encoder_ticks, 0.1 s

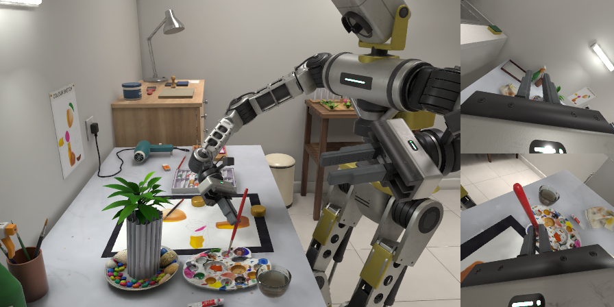R joints 57 30 -81 71 -53 53 59, 461 -8 85, -14 84 -53, 78 42 47, 8. L joints 109 101 -111 117 -102 5 -144, 497 396 386, 96 -28 -10, -20 -86 47, 22. Torso joints 425. Base. Camera 812 762 572, -38 -86 -34, -91 40 0
2695,2390,1128,2860,1447,2656,2724,8,3285,3195,791,3380,892,2108,410,22,425,0,0,2048

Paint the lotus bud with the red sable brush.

2713,2405,1126,2891,1445,2655,2752,0,3285,3196,790,3380,891,2108,410,22,425,0,0,2048
